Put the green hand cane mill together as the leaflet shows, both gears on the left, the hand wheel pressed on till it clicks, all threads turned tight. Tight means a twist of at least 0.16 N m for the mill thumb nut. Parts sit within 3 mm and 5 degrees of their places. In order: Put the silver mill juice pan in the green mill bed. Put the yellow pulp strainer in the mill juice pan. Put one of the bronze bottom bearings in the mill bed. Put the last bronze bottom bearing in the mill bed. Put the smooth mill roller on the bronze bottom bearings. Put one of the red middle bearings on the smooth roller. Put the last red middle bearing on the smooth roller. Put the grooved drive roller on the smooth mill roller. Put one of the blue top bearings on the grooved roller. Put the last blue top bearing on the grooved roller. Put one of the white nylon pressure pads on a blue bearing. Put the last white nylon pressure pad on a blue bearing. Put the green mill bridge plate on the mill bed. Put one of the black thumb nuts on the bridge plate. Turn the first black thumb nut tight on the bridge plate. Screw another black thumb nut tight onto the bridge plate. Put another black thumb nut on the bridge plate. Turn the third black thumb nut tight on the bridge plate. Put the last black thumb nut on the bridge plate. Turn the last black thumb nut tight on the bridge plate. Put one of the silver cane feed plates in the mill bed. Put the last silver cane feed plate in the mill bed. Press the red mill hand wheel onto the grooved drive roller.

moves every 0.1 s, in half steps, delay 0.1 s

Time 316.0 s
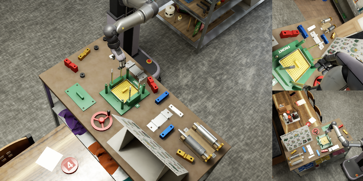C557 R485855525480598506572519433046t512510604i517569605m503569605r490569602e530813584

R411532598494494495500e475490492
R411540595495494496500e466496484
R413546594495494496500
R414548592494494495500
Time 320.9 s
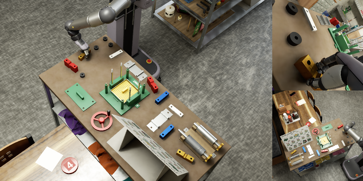C557 R434910578494599489582499443018t512526606i518558608m502558609r490569602e472822576

R513442488
R533416468499504502500e565452498
R557404449499508502500e585442502
R571404435500510500500
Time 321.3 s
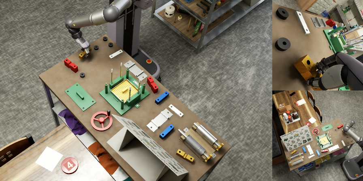C557 R439899573493599489581500442018t512527606i518558608m502558609r490569602e482816576

R576408426500510500500
R577416421500508500500
R577420421500508500500
R580420421500508500500
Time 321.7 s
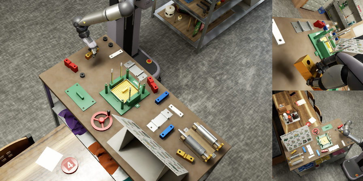C557 R452884559492599490578500437018t512527606i518558608m502558609r490569602e501808578

R580420421500510500500
R580422421498510499500
R580424421498510499500
R581426420498508499500
